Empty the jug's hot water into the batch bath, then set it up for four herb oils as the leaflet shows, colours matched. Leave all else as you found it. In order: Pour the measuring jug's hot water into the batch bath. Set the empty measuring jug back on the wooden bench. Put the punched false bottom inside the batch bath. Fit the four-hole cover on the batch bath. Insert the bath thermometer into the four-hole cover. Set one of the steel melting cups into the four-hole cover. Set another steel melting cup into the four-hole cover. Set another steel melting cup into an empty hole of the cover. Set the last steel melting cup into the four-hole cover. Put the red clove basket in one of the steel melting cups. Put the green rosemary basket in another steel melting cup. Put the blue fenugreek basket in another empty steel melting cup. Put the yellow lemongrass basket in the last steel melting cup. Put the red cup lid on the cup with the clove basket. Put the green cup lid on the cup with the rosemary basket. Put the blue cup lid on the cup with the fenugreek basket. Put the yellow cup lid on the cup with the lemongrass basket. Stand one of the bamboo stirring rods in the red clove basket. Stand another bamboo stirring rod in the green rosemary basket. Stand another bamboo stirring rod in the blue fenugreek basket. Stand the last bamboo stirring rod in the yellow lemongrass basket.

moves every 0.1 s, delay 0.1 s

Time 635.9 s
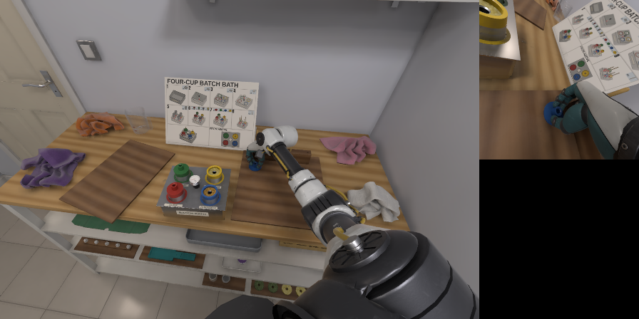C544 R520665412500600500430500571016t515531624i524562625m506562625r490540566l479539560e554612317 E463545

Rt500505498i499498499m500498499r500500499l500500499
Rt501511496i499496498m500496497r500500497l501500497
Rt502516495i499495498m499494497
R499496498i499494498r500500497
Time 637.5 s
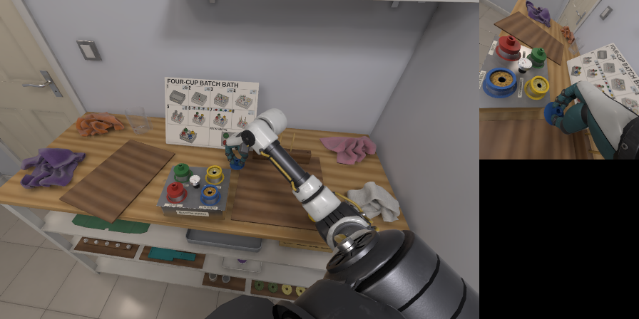C544 R500637386500600501417499556012t515533624i524560625m506560625r490541557l479540552e561615310 E463545

R464483456499491500500
R466485458499491500500
R470492463500492500500t500512497r499501499l500501500
R475500469500493500500
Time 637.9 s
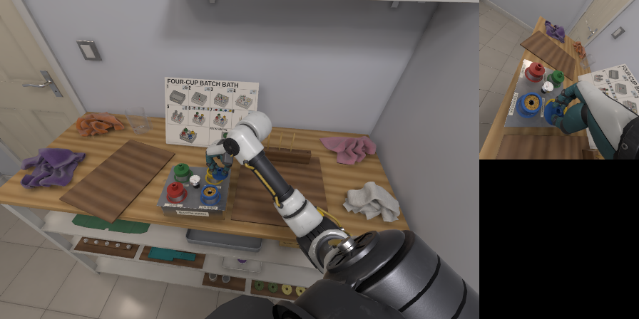C544 R487631370500600500411500545012t515533624i524560625m506560625r490542556l478541551e549623305 E463545

R484510480500495500500
R492514490
R498511497499499500500
hold
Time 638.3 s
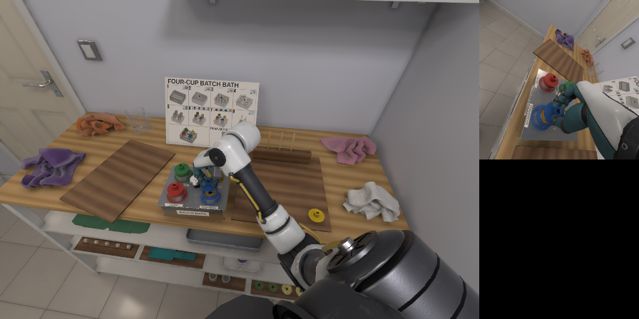C544 R480635361500600500408500539012t515533624i524560625m506560625r489543556l478542551e540628298 E463545

hold
hold
hold
hold
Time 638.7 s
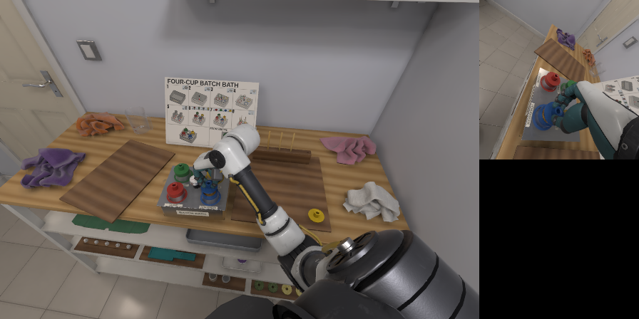C544 R480635361500600500408500539012t515533624i524560625m506560625r489543556l478542551e540628298 E463545

hold
hold
hold
R499499499
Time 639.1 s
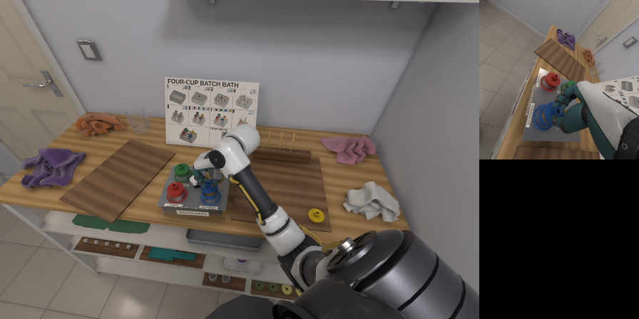C544 R480635361500600500408500539012t515533624i524560625m506560625r489543556l478542551e540628298 E463545

hold
hold
hold
R500502499500500501500
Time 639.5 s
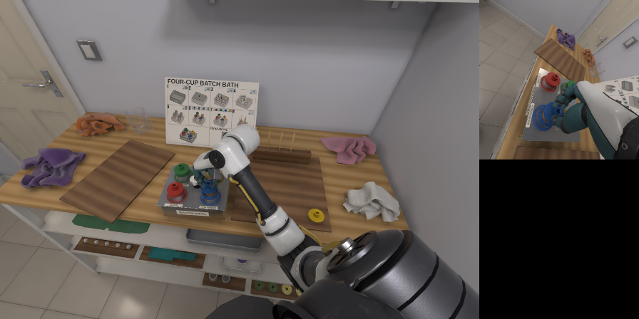C544 R480635361500600500408500539012t515533624i524560625m506560625r489543556l478542551e540628298 E463545

R500506498
R500508498500500501500
R499507498
R499506499
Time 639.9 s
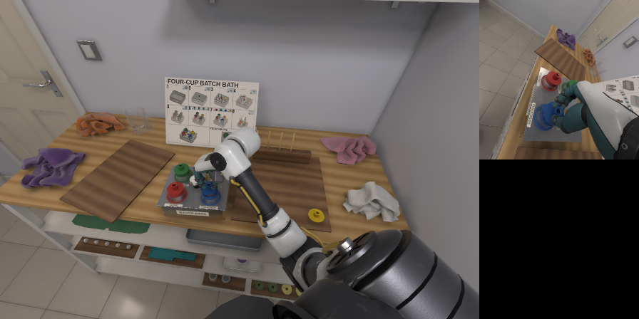C544 R480638361499600500408499539012t515533624i524560625m506560625r489543556l478542551e541628296 E463545

R499506499
Rt501512496i498493497m501494498r500501500
R500501499
hold
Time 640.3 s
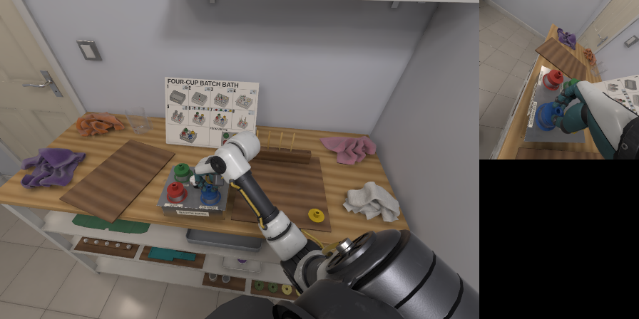C544 R480640361498600500408499539012t515533624i524560625m506560625r490543556l478542551e542629295 E463545

hold
hold
Rt501506498i499497499m500497499
Rt500501500i500500501m500499500
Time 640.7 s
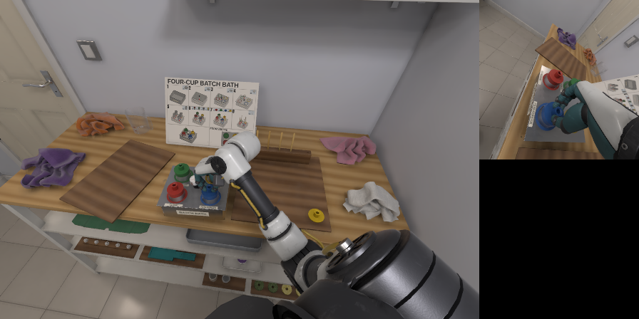C544 R480640361499600500408499539012t515533624i523559625m507560625r490543556l478542551e542629295 E463545

Rt500498500i500502500m500502500
Rt500496500i500504500m500505500
Rt500492500i500509500m500510500r500499502l500499501
Rt500492500i500509500r500498505l500500503
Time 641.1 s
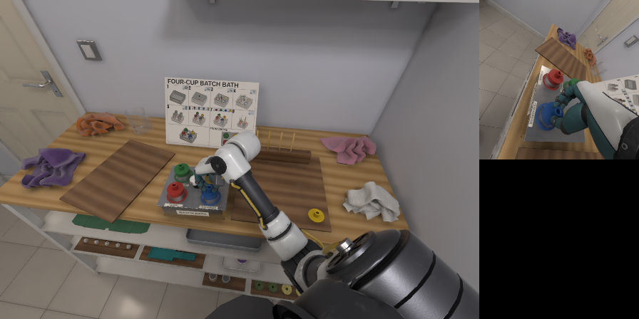C544 R480640361499600500408499539017t515530624i523562625m507562625r490543556l478542551e542629295 E463545

Rt500495500i500506500r500499504l500499503
Rr501497504l501497504
Rm499500500r501498504l501498505
Rl500500503
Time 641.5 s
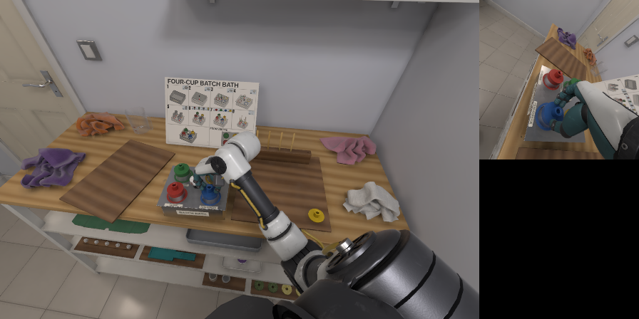C544 R480640361499600500408499539032t515523624i523570625m507571625r490541561l478540555e542629295 E463545

R499492499i500501500r500500502l500501503
R499480499r499500502
R499471499t500499500m500501500r499501502l501499502
R499470499r500500502
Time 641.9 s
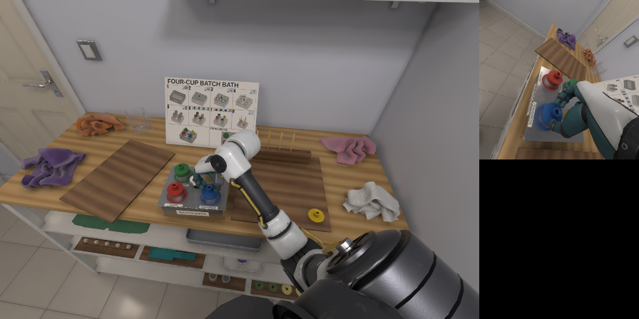C544 R480638361499600500408499539033t515523624i523571625m506571625r490540564l478540559e542628297 E463545

R499478499r500501501
R500488499
hold
hold
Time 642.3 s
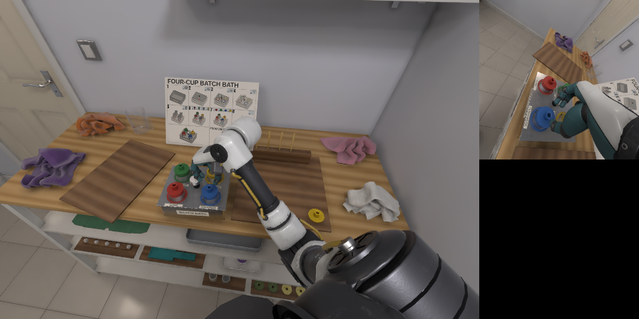C544 R480629361499600500408499539034t514523624i523571625m506572626r490540566l479539560e541626301 E463545

hold
hold
B491501500
B476503499
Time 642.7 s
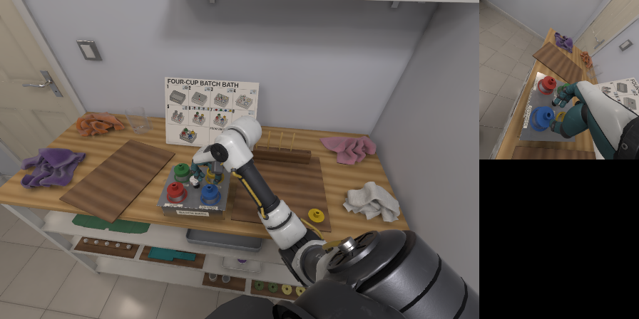C544 R480629361499600500408499539034t514522624i523571625m506572626r490540566l479539560e541626301 E463545

B460506499
R504494491 B450507499
B445508499
B449507499
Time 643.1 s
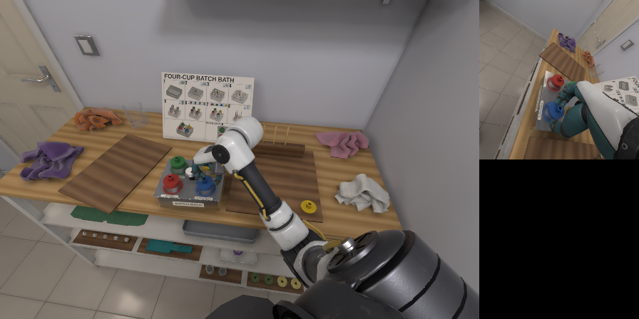C544 R481629359499600500408499539034t514522624i523571625m506572626r490540566l479539560e544626297 E463545

B460506499
B476503499
hold
hold
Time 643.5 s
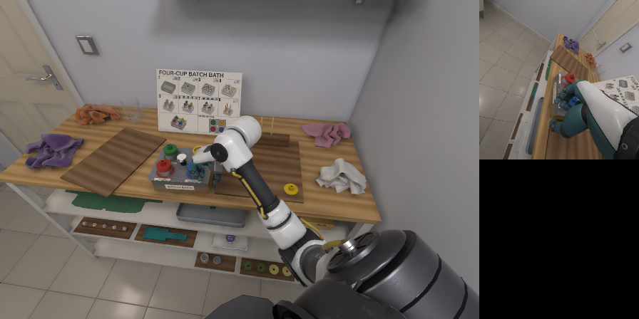C544 R479628363498600500408498539034t514522624i523571625m506572626r490540566l479539560e538626305 E463545

hold
hold
hold
hold
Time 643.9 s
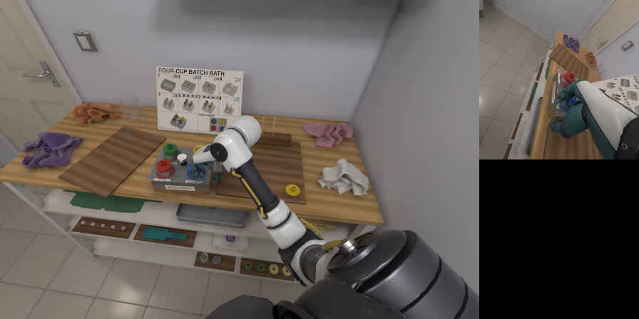C545 R480630361499600499408499539034t514522624i523571625m506572626r490540566l479539560e542626299 E463545

hold
hold
hold
hold
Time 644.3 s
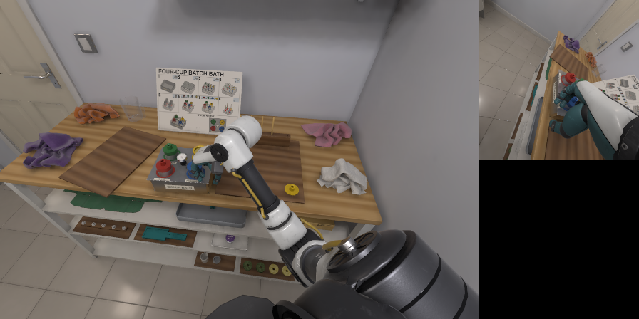C544 R480629361498600500408499539034t514522624i523571625m506572626r490540566l479539560e541626301 E463545

hold
R507498500500505500500
R515499502500510500500
R523503505500516500500
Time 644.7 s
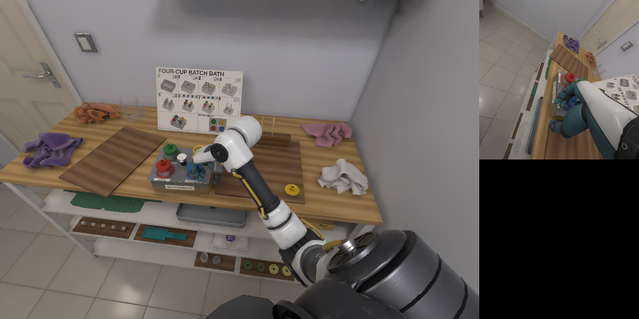C544 R481629361499600500409499540034t514522624i523571625m506572626r490540566l479539560e542626301 E463545

R527508506500519500500
R529510507500521500500
R529510506500521499500
R527510506500521499500
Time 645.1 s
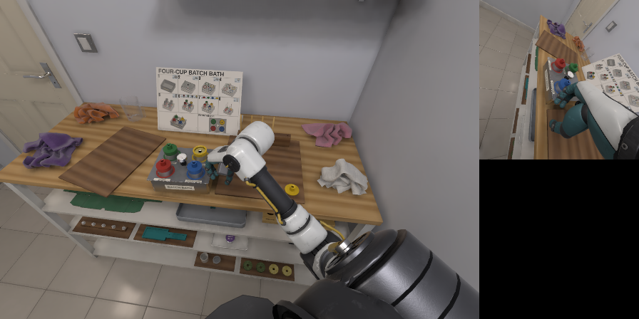C544 R491632364498600500421499561034t514522624i523571625m506572626r490540566l479539560e555625298 E463545

R526510506500520499500
R525510506500521500500
R525510507501521500500
R525510506501521500500
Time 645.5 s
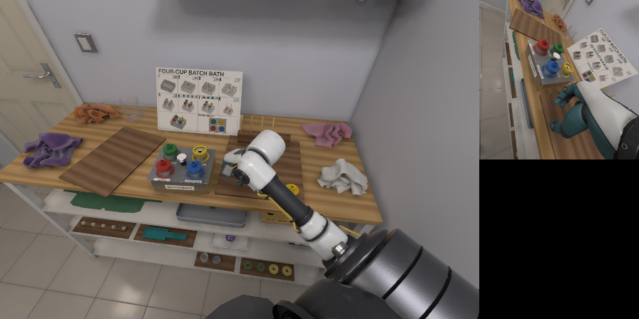C544 R501636367499600500441499581034t514522624i523571625m506572626r490540566l479539560e565623295 E463545

R526510506500521499500
R525509506500521499500
R524508507500521499500
R524509506500521499500
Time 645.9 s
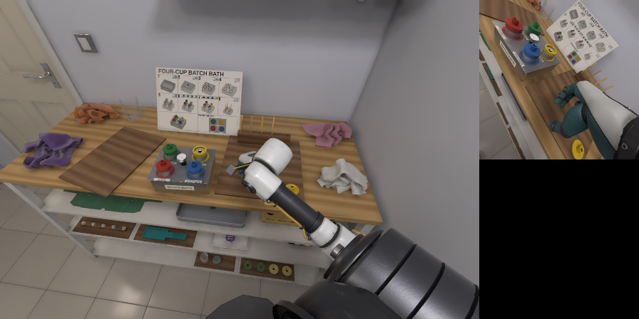C544 R512640370499600500466499594034t514522624i523571625m506572626r490540566l479539560e572622292 E463545

R524509506500520499500
R524509506500520500500
R524509507500521500500
R524509507500521499500
